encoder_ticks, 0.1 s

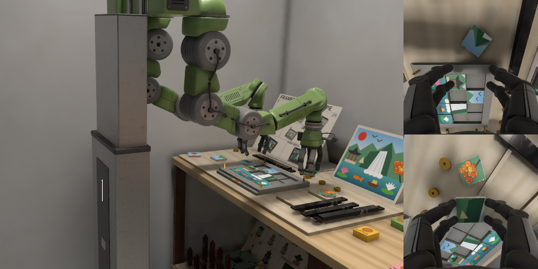R joints -3 -3 60 50 129 136 -80, 536 -172 90, 0 0 -100, -84 -54 0, 50, tips 19 -33 146, 18 33 146, -18 33 146, -18 -33 146. L joints -8 -13 66 55 127 139 -46, 497 135 89, 0 0 -100, 100 -3 0, 65, tips 19 41 147, 18 -41 147, -18 -41 147, -18 40 147. Torso joints 711. Base. Camera -560 -1414 581, 45 86 -22, 89 -46 3
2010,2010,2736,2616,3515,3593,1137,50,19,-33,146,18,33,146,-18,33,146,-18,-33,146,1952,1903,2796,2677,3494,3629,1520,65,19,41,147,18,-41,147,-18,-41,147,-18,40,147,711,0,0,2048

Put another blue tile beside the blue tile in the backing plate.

1929,1961,2780,2621,3510,3604,1034,35,19,-25,145,18,20,144,-18,21,144,-18,-20,143,2014,1901,2831,2621,3524,3579,1230,66,19,40,147,18,-42,147,-18,-41,147,-18,40,147,711,0,0,2048
